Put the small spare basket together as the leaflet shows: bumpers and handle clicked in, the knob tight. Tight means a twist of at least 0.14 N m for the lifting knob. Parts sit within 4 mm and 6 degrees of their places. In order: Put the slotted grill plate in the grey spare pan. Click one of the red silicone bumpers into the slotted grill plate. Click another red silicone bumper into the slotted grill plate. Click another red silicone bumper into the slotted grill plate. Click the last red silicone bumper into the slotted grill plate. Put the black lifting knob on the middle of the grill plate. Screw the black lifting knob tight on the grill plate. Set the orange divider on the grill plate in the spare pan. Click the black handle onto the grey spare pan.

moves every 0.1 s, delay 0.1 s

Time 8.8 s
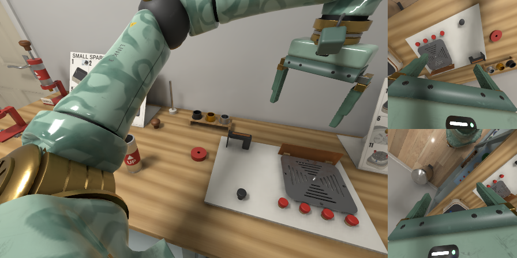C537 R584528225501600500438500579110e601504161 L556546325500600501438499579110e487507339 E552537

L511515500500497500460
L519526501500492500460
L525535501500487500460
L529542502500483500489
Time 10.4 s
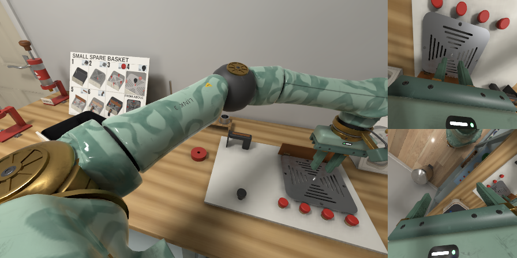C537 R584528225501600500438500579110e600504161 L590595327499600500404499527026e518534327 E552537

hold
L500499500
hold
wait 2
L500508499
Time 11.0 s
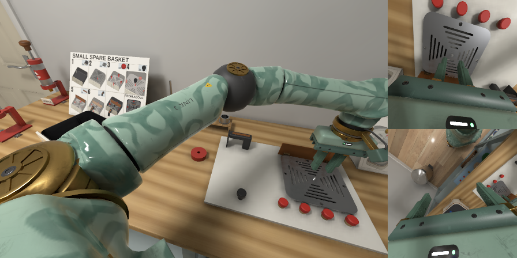C537 R584528225501600500438500579110e600504161 L590595327500600501404500527026e518534327 E552537

L500516499500501500500
L500522499500502500500
L500522500
L500517500500501500500
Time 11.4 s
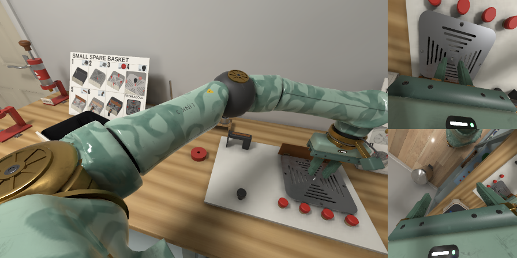C537 R584528225501600500438500579110e600504161 L590603327500600500404499529026e519538327 E552537

L500511500
hold
L499501500
hold
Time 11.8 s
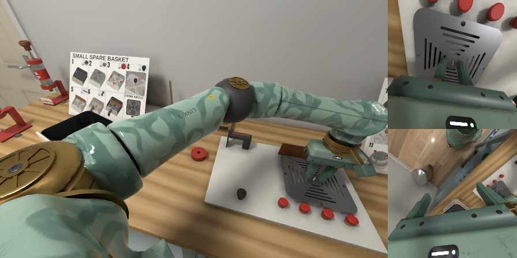C537 R584528225501600500438500579110e600504161 L591606327500600500404499530026e519540327 E552537

hold
hold
hold
L499499499
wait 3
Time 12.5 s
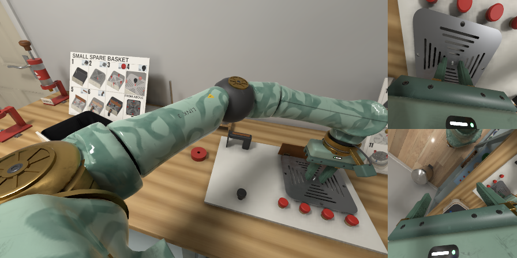C537 R584528225501600500438500579110e600504161 L590606327500600500404499530026e519540327 E552537

L500499500500500500474
hold
hold
hold
hold
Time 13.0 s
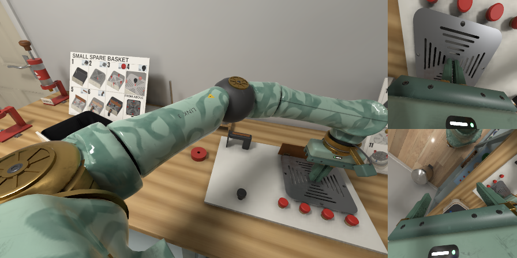C537 R584528225501600500438500579110e600504161 L590606327500600500404499530005e519540327 E552537

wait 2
Le498510502
L499500499e497516503
Le498516502
L499497499e498512501
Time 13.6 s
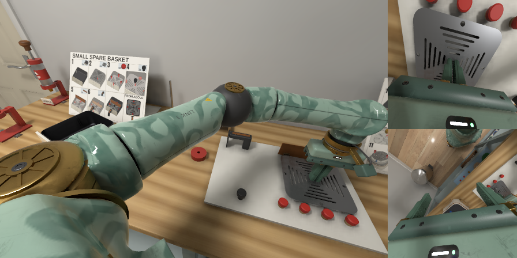C537 R584528225501600500438500579110e600504161 L590606327500600501404499530005e519545328 E552537

L499490500
L499479500
L498464500
L494453500499501500500
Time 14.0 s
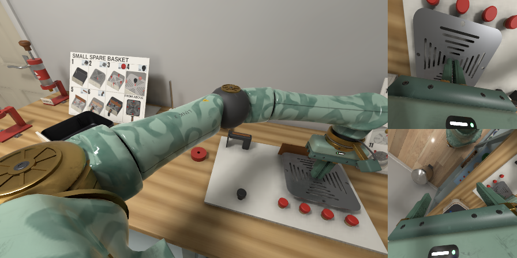C537 R584528226501600500438500579110e600504161 L590598327500600501404500530005e518542328 E552537

L486449502
L475450505500502500500
L461454508500502500500
L449459509500502501500
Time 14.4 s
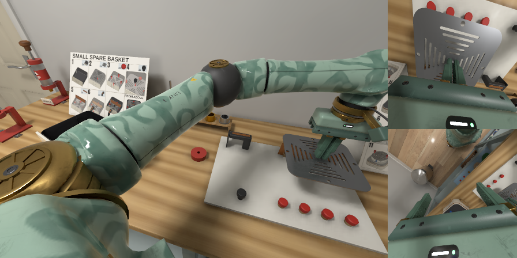C537 R584528226500600500438500579110e600504161 L580578329501600501405500532005e508531336 E552537

L441469510500503501500
L437477511499503501500
L434484512499503501500
L432488513
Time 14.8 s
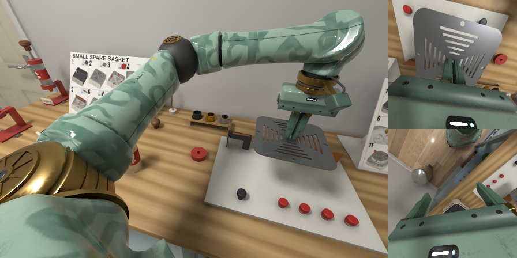C537 R584528226500600500438500579110e600504161 L555567334501600501407501536005e485524347 E552537

L431492512500502501500
L432496512499503501500
L433499512499503501500
L432500512500503502500
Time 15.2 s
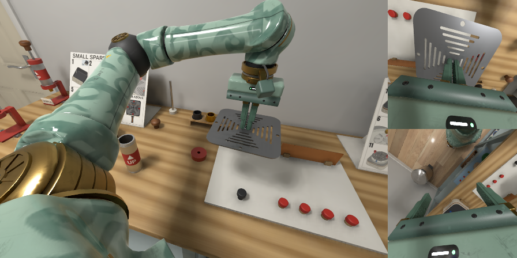C537 R584528226500600500438500579110e601504161 L527566339501600500408501539005e457526352 E552537

L432501512500503502500
L431502512499502501500
L432502512499502501500
L438502511500503501500
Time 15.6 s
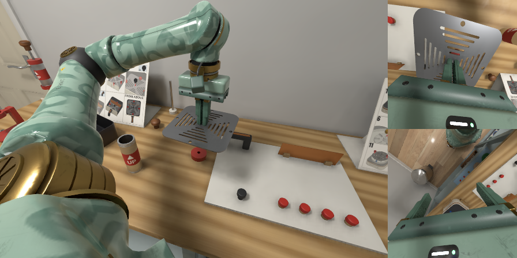C537 R584528226500600500438500579110e601504161 L499566344501600500410500543005e430533347 E552537

L458501507
L477501503
L486500502
L486501502499501500500
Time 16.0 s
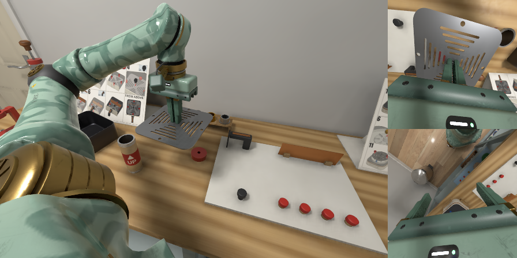C537 R584528226500600500438500579110e600504161 L486567347500600500410500544005e419539342 E552537

L486501502
L485500502
Re499500500 L486499502e488500492
L486499502e489498491
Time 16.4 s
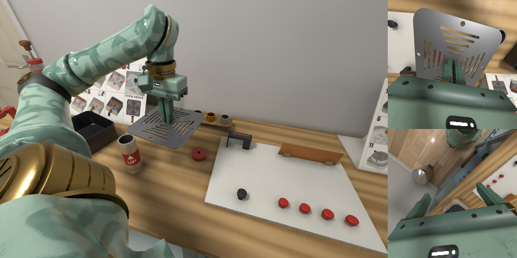C537 R584528226501600500438500579110e601504161 L480567348501600500411501545005e415541338 E552537

L485500502500501501500e487497489
L474500505e478497481
L454501509500502500500e464494465
L438501511500502500500e456490451
